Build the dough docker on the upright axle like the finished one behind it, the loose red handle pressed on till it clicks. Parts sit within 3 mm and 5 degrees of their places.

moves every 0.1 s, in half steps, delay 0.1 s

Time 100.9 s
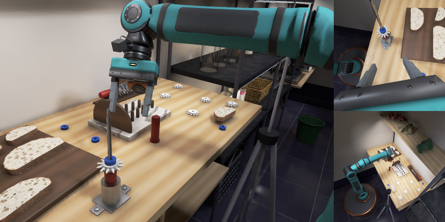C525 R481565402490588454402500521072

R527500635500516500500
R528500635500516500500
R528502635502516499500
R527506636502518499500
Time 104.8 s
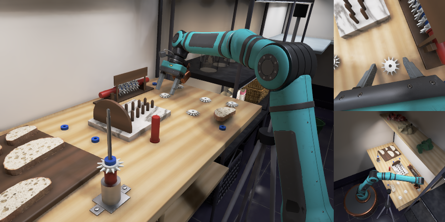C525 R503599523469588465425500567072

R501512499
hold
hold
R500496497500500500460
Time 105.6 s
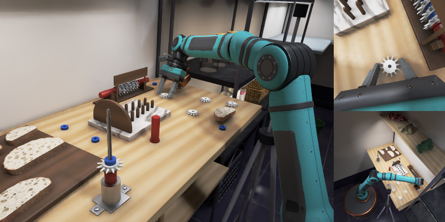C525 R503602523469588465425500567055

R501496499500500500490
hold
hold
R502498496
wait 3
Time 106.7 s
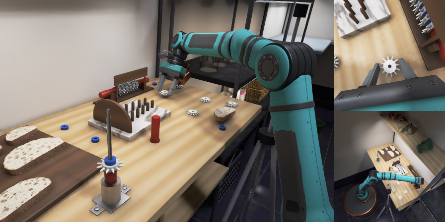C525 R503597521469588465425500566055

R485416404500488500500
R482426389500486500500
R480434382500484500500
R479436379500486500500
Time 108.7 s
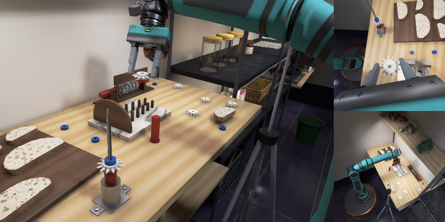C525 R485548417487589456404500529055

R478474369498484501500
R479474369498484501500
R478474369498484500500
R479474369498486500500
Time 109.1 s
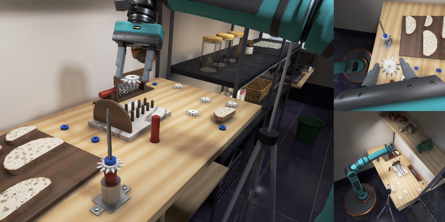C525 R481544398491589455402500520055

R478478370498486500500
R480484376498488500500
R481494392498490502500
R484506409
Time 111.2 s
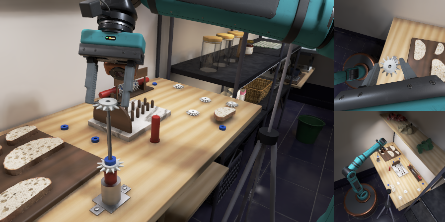C525 R475545362495588454400500510055

R502510500
R502510500
R504510500
R504510500
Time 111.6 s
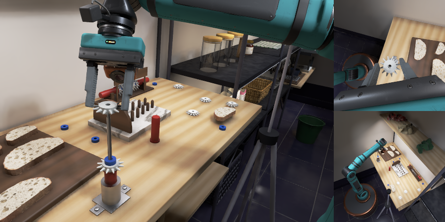C525 R475547362495588453400500510055

R502510500
R502510500
R502510500
R502508500
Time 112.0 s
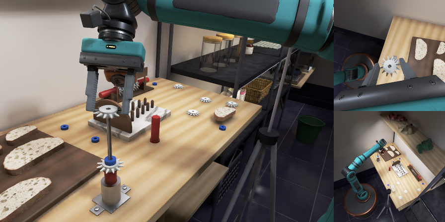C525 R475549362495588453400500510055

hold
hold
hold
hold
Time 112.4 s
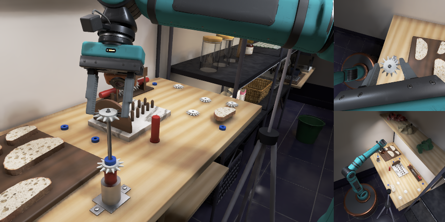C525 R475550362495588454400500510055

R502522500
R502546500
R502574500
R502584500
R504588500
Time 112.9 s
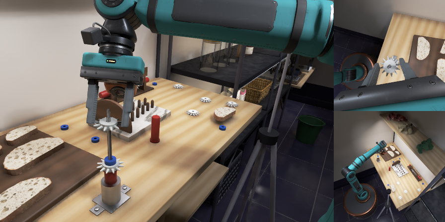C525 R475557362495588453400500510055

R504580500
R502560500
R502540500
hold
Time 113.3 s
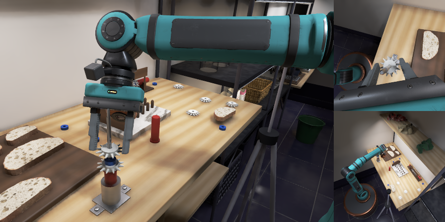C525 R475572362495588453400500510055

R502506500500500500515
hold
hold
hold
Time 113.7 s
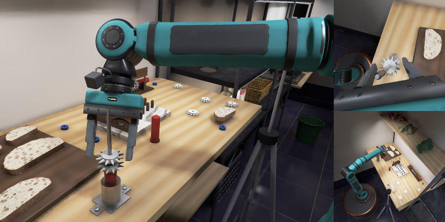C525 R475574362495588453400500510070

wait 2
R504480522
R506462546500500500472
R512444577500502500500
R518442599500504500500
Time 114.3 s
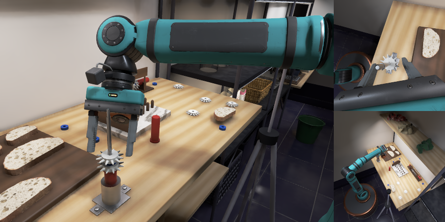C525 R475572365495588453400500510057

R524454616500510500500
R530474626500514500500
R534492629500518500500
R537500630500520500500
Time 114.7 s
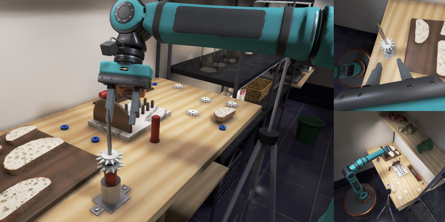C525 R479564387492588453401500516042

R537502632500522500500
R537504631502522500500
R536504631502522500500
R537506631502522499500
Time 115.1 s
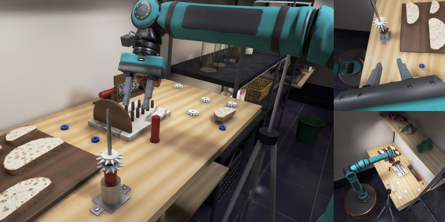C525 R485564410486588455404500528042

R535506632502522499500
R536506632502522499500
R536504632500520500500
R537506632500520500500
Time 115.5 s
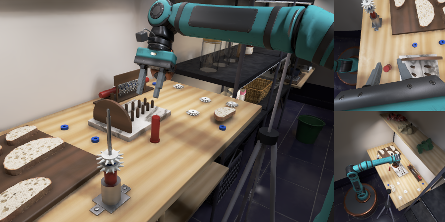C525 R491565433481588457409500541042

R536506631500522500500
R536506630502522499500
R536504630502522499500
R533504631502522499500
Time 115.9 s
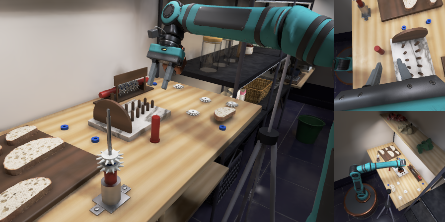C525 R497566453476588459414500551042

R531506632502522499500
R527508632502522499500
R522510632500522500500
R516512635501522502500
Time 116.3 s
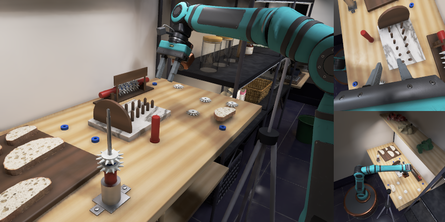C525 R502567476471588463421500561042

R508514634501522502500
R499516635501522499500
R490518631501522499500
R483522632500522500500
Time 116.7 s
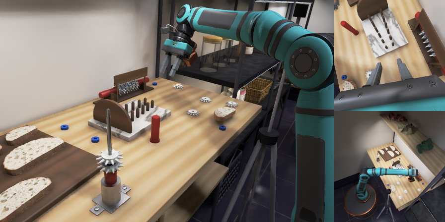C525 R504570500466588467430500571042

R476524630501522501500
R473524630502522501500
R468524629502522501500
R467524628500522500500
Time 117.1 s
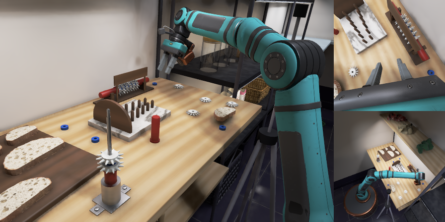C525 R500574524463588472440500580042

R466526628500522500500
R467530627500522500500
R471540621502520501500
R474550607502518501500
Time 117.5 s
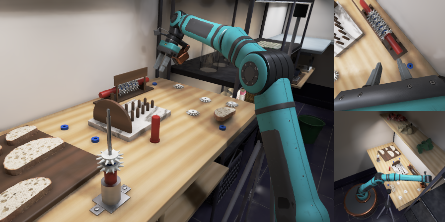C525 R494579546459588476451501587042

R480556576502512501500
R488554543500508500500
R495536515
hold
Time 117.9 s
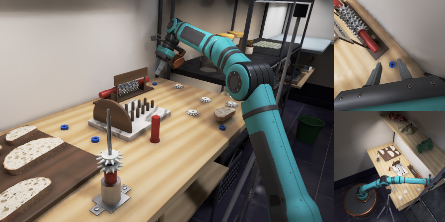C525 R490589562458588480458500591042

R501502498
hold
hold
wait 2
R500494496
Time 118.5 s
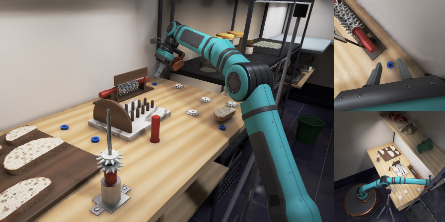C525 R490592563457588480459500591042

R501494494
hold
hold
hold
R501514498
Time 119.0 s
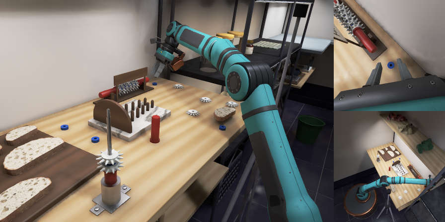C525 R490591562457588480459500591042

R502532496
R502546496
R502546495
R502536496
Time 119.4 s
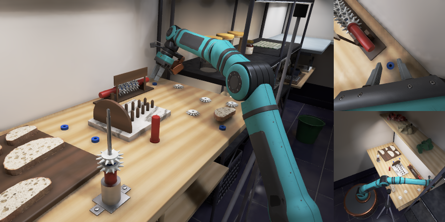C525 R490598562457588480459500591042

R502524496
hold
R501502498
hold
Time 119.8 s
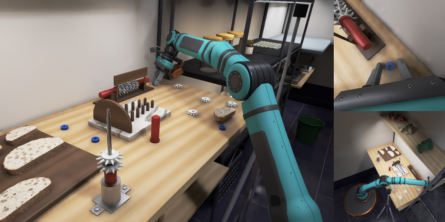C525 R490602562457588480459500591042

R501498498502500501460
R501498498502500501460
R502496496500500500460
R502496496500500500477
hold
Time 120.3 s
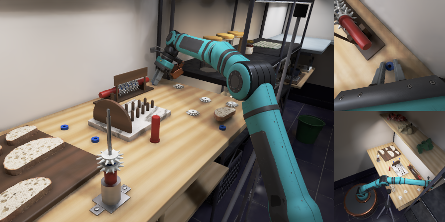C525 R490602562457588481459500591023

hold
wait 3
R501468498
R500438496
R502404486500498500500
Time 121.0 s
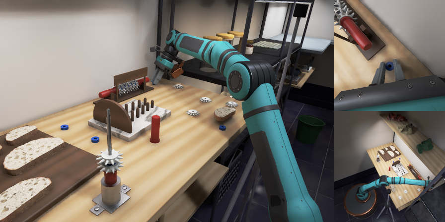C525 R490600562457588481459500591023

R505390469500496500500
R513396438500490500500
R519416407500486500500
R524440381499482502500
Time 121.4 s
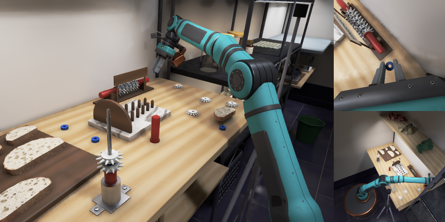C525 R491583556458588479456500590023

R526454370500480500500
R525464366500478500500
R525466366500478500500
R523466366500478500500
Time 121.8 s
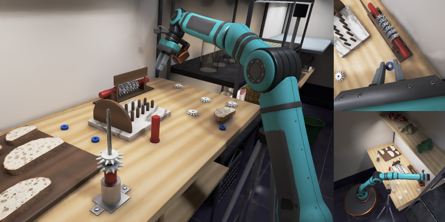C525 R496575531461588474444500583023

R523464366500480500500
R521464365500478500500
R518464365498478499500
R509464365498478499500
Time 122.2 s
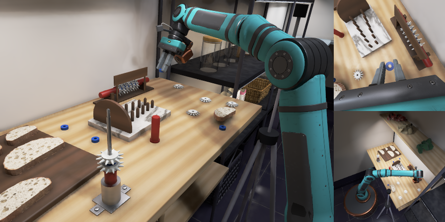C525 R499570511464588470435499576023

R504464365500478500500
R499464364500478500500
R494464364500478500500
R488464367500480500500
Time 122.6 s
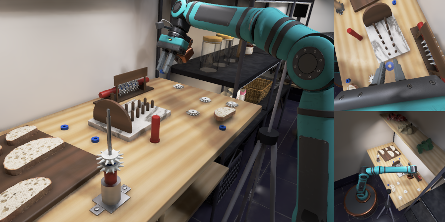C525 R499563485469588465425500566023

R482464367500480500500
R477464368500478500500
R474464368500478500500
R474466368500478500500
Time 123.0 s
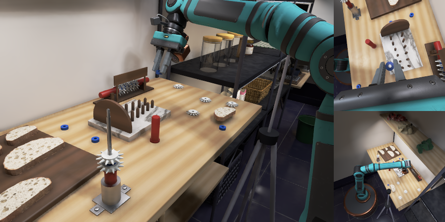C525 R496558465473588462418500557023

R474464368498480501500
R474464368498480501500
R473464370498480501500
R472466369500478500500
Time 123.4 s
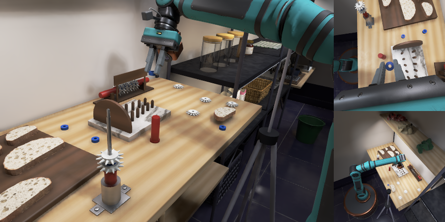C525 R491553442478588459411500546023

R472464369500478500500
R474464369500478500500
R473464370498480501500
R473466369498480501500
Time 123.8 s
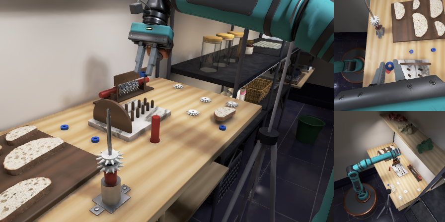C525 R486547420484589457406500534023

R474466369498480501500
R473466370498478501500
R474464370498480501500
R472466371498480500500
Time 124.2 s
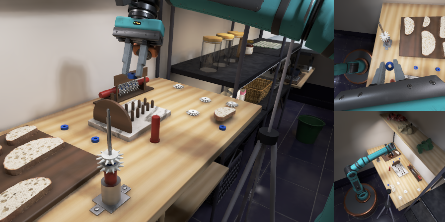C525 R481542397490588455403500522023

R475472374500482500500
R480486390500484500500
R484502407
R488516423498494502500
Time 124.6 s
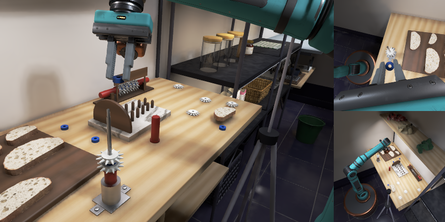C525 R477538375495589454401500511023

R493528434
R496532442
R497530450
R499520468
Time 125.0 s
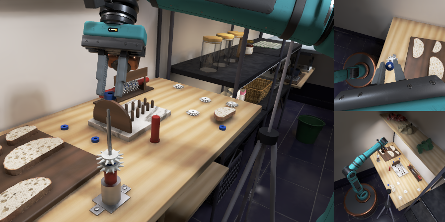C525 R475543364495588453400500510023

R500508484
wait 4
R504498502
hold
hold
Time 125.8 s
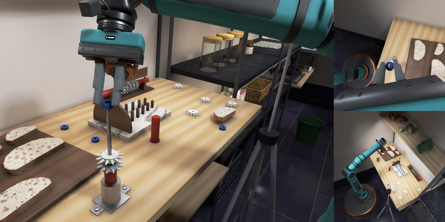C525 R475545362495588453401500510022

R502498502
hold
hold
R502500500
R502504500
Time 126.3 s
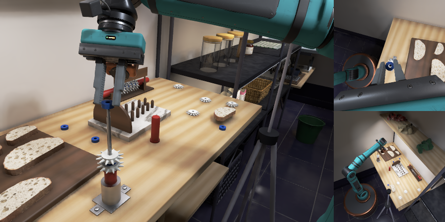C525 R475545363495588453401500510022

R504508500
R504510500
R504510500
R502512500
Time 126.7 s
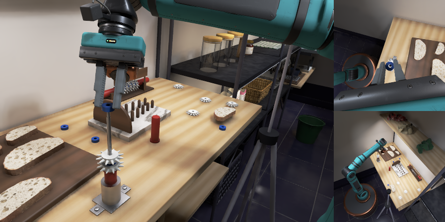C525 R475547362495588453401500510022

R502512500
R502512500
R502510500
R502510500
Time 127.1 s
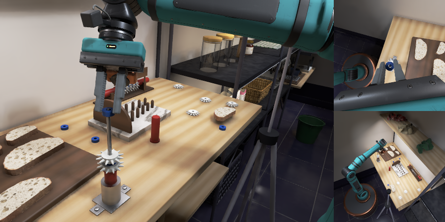C525 R475549362495588453401500510022

R502508500
hold
hold
hold
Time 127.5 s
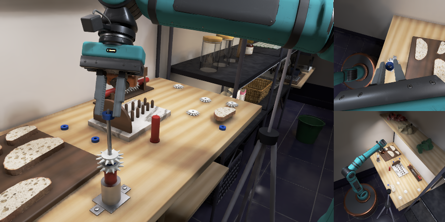C525 R475551362495588453401499510022

R502518500
R502540500
R502566500
R502576500
R502578500
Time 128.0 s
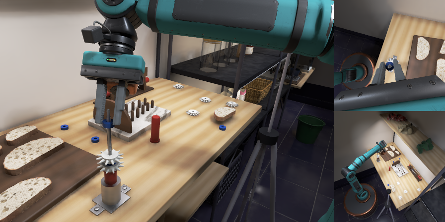C525 R475556362495588453400500510022

R502568500
R502550500
R502532502
R502516502
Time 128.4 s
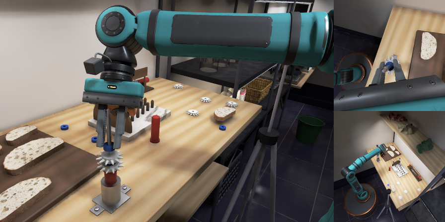C525 R475570362495588453400500510022

R502506500500500500518
hold
hold
hold
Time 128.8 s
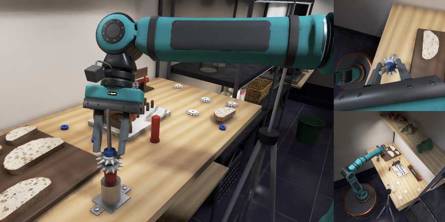C525 R475571362495588453400500510040

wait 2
R505490528
R512486557500498500532
R525482592500492500500
R541482609500482500500
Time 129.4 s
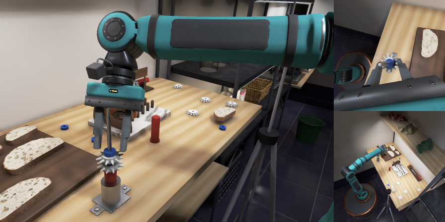C525 R476570366495588453400500510053

R560484615500470500500
R575490612502460500500
R583494607502456500500
R587496604502452500500
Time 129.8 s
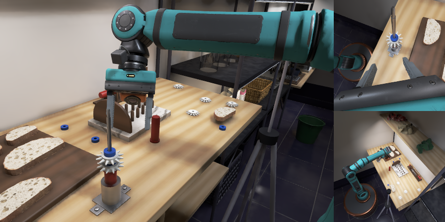C525 R484568385502588453400499495072

R587496603504452500500
R584498603508452501500
R583498602510452503500
R582498602511452504500
